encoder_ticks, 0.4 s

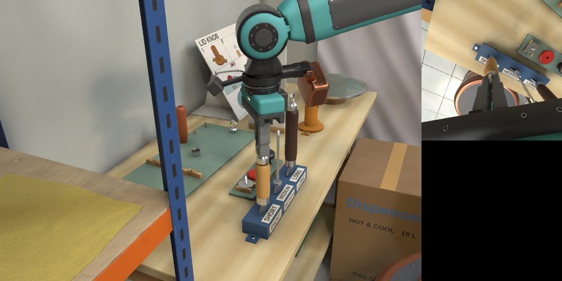R joints -44 -8 112 0 76 167, 422 349 181, 0 0 -100, 84 -54 0, 4. Camera -19 897 545, 66 -61 -44, -70 -71 -6
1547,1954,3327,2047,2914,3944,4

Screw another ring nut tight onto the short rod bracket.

1547,1952,3329,2049,2909,3943,37
